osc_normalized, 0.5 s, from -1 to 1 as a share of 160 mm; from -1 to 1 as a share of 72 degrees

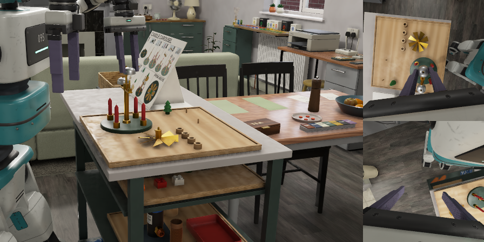R 259 -160 1124, 0 0 -100, 0 100 0, 128. L 350 242 1083, 10 -12 -99, -78 -63 -1, 38. Camera 568 -1217 1357, -3 96 -29, 100 4 3

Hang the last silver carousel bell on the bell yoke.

[0.000, 0.000, 0.000, 0.000, 0.000, 0.000, -1.00, 0.002, 0.000, -0.084, -0.001, 0.007, 0.000, 0.46]
